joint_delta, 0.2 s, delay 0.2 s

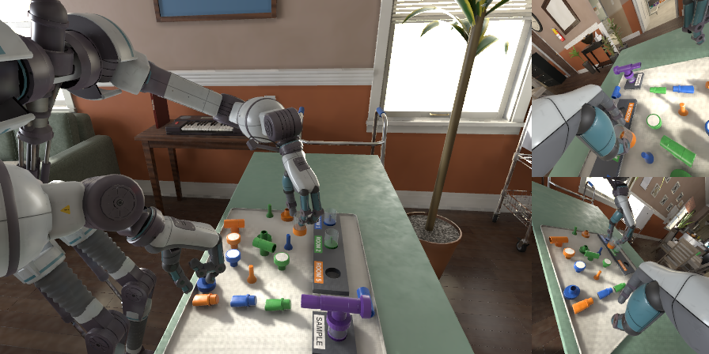R joints 93 83 -96 136 51 -41 31, 494 -268 148, 0 1 -100, 82 57 1, 12, tips 21 35 153, 23 81 155, 9 54 93. L joints 75 38 -64 108 57 -63 11, 679 10 134, -1 1 -100, -63 78 1, 29, tips 21 -32 153, 30 -80 155, 5 -82 154. Torso joints 485. Base. Camera 702 -713 592, -14 89 -43, 99 14 -3

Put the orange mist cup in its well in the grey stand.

R500500500500500501500501i500500500m500500499 L524387488360478517472485t501486497i500510497m500504499 B500500500
